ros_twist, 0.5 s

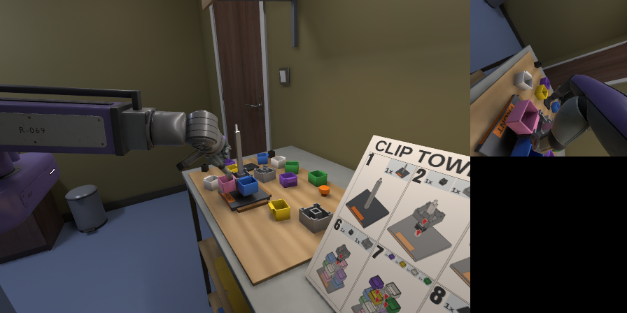R 612 -15 126, 48 15 -87, 1 98 17, 39, tips 15 6 122, 15 86 123, 6 34 82, -8 30 73, -17 31 64. Base. Camera 423 -634 395, 32 88 -34, 92 -37 -10

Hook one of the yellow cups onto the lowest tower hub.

twist: {linear: {x: 0.079, y: -0.186, z: -0.011}, angular: {x: -0.13, y: 0.31, z: -0.14}}
gripper: {position: 0.035}
thumb: {thumb_x: 0.000, thumb_y: 0.006, thumb_z: 0.000}
index: {index_x: 0.000, index_y: 0.000, index_z: 0.000}
middle: {middle_x: 0.000, middle_y: 0.002, middle_z: 0.005}
ring: {ring_x: 0.000, ring_y: 0.002, ring_z: 0.007}
little: {little_x: 0.000, little_y: 0.003, little_z: 0.005}
cmd_vel: {linear: {x: 0.000, y: 0.000}, angular: {z: 0.000}}
